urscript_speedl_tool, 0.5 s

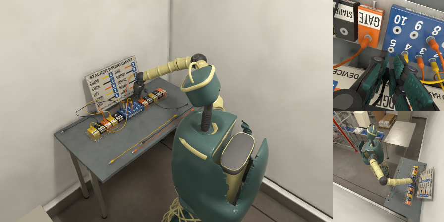R -245 1227 1723, -25 93 26, -70 1 -71, 14. Base. Camera 2212, 1 63 78, 100 -1 0

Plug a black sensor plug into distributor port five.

speedl(in_tool([0.002, -0.002, 0.026, 0.00, -0.01, -0.05]), a=5)
rq_move(255)
set_base([0.000, 0.000, 0.000])
